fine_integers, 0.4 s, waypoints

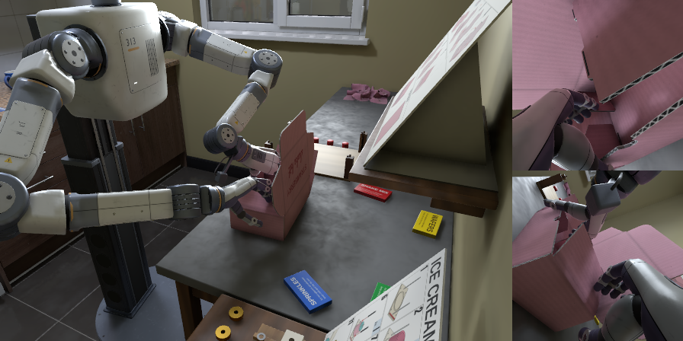R 496 -141 91, 65 29 -71, 13 87 47, 56, tips 15 11 124, 20 80 125, 4 83 125, -12 84 122, -27 81 111. L 455 68 57, 1 57 -82, -100 -3 -4, 91, tips 14 6 125, 23 -102 125, 2 -98 125, -13 -94 121, -27 -92 108. Base. Camera 713 -860 602, -27 84 -47, 95 30 -2
49567,-14106,9149,3713,23983,5436,5583,1473,1085,12421,1981,8032,12502,395,8303,12548,-1217,8412,12155,-2650,8125,11120,45520,6802,5677,-18987,18268,5602,9084,1376,613,12465,2254,-10167,12526,220,-9775,12542,-1269,-9398,12131,-2717,-9176,10822,0,0,0

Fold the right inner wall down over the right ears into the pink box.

49797,-12400,7291,3366,24289,4362,5763,1478,1184,12418,2181,8532,12502,391,8278,12544,-1219,8317,12154,-2714,8464,10921,45587,6785,5545,-18998,18310,5678,8865,1477,526,12494,2140,-9860,12598,391,-9681,12533,-1274,-9377,12132,-2791,-9475,10680,-4,9,4
